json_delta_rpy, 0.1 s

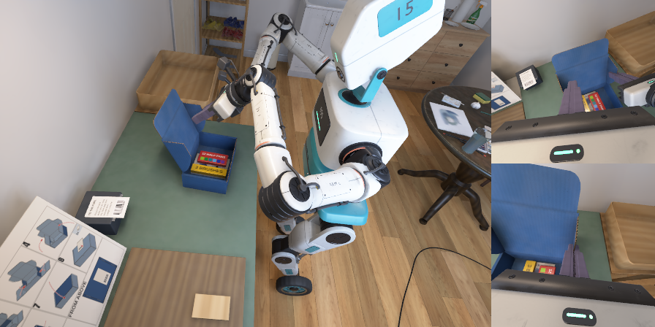R 570 -102 170, 72 -4 -69, -6 -100 0, 2. L 538 77 301, 66 -19 -73, -28 -96 1, 0. Base. Camera 398 709 826, -3 -67 -74, -99 -8 11

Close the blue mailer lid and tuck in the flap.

{"right": {"position": {"x": -5.7, "y": 1.2, "z": -0.5}, "rotation": {"roll": -0.2, "pitch": -3.4, "yaw": -0.1}, "grip": 0.00}, "left": {"position": {"x": 13.4, "y": -4.5, "z": 8.4}, "rotation": {"roll": -0.4, "pitch": -1.4, "yaw": -0.5}}}
